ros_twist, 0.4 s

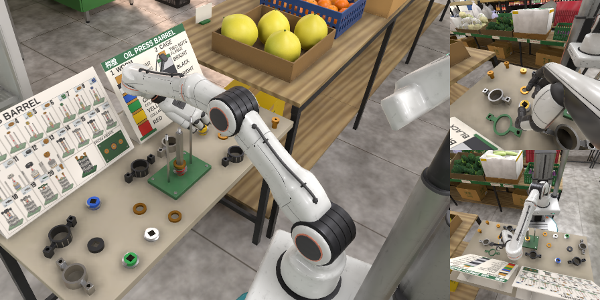R 578 -397 73, -5 -59 -81, -100 8 0, 31, tips 22 30 158, 23 103 159, 9 62 105, -14 57 94, -30 56 84. Base. Camera 73 635 959, 27 -69 -67, -91 -41 6

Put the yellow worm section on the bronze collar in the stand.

twist: {linear: {x: -0.004, y: -0.010, z: -0.068}, angular: {x: 0.00, y: -0.01, z: -0.02}}
gripper: {position: 0.031}
thumb: {thumb_x: 0.000, thumb_y: 0.000, thumb_z: 0.000}
index: {index_x: 0.000, index_y: 0.000, index_z: 0.000}
middle: {middle_x: 0.000, middle_y: 0.000, middle_z: 0.000}
ring: {ring_x: 0.000, ring_y: 0.000, ring_z: 0.000}
little: {little_x: 0.000, little_y: 0.000, little_z: 0.000}
cmd_vel: {linear: {x: 0.000, y: 0.000}, angular: {z: 0.000}}
